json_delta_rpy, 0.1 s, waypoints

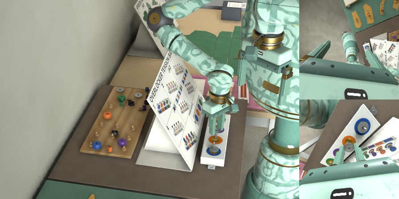R 163 -181 78, 0 0 -100, 100 -1 0, 30. L 389 134 466, 0 0 -100, 0 -100 0, 110. Base. Camera 1264 729 1080, -56 -64 -53, -75 66 -1

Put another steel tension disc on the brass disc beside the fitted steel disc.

{"right": {"position": {"x": -0.8, "y": 0.0, "z": -10.1}, "grip": 0.19}, "left": {"position": {"x": 0.1, "y": -0.1, "z": 0.0}}, "base": {"forward": 0.0, "left": -0.4, "turn_left": 0.1}}
